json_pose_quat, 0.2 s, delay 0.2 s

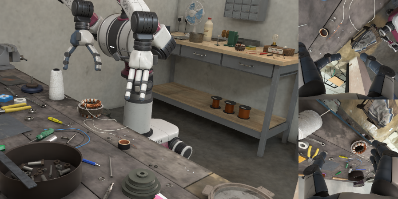R 498 149 1021, 13 21 -97, -67 74 7, 118, tips 0 -69 145, 23 67 147, 0 67 147, -23 67 147. L 490 500 1004, 1 1 -100, -76 -64 -1, 46, tips 0 40 139, 23 -102 129, 0 -24 131, -23 -102 129. Camera 1204 1275 1321, -67 -68 -31, -73 68 8
{"right": {"position": [0.498, 0.149, 1.021], "rotation": [0.098, -0.354, 0.927, 0.074], "gripper": 0.118, "thumb": [0.000, -0.069, 0.145], "index": [0.023, 0.067, 0.147], "middle": [0.000, 0.067, 0.147], "ring": [-0.023, 0.067, 0.147]}, "left": {"position": [0.490, 0.500, 1.004], "rotation": [0.005, -0.907, 0.421, -0.002], "gripper": 0.046, "thumb": [0.000, 0.040, 0.139], "index": [0.023, -0.102, 0.129], "middle": [0.000, -0.024, 0.131], "ring": [-0.023, -0.102, 0.129]}}

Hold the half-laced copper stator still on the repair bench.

{"right": {"position": [0.511, 0.191, 0.991], "rotation": [0.133, -0.467, 0.868, 0.103], "gripper": 0.119, "index": [0.023, 0.068, 0.147], "middle": [0.000, 0.068, 0.147], "ring": [-0.023, 0.068, 0.147]}, "left": {"position": [0.529, 0.509, 0.957], "rotation": [0.010, -0.833, 0.553, -0.006], "gripper": 0.025, "thumb": [0.000, 0.026, 0.129], "middle": [0.000, -0.016, 0.131]}}
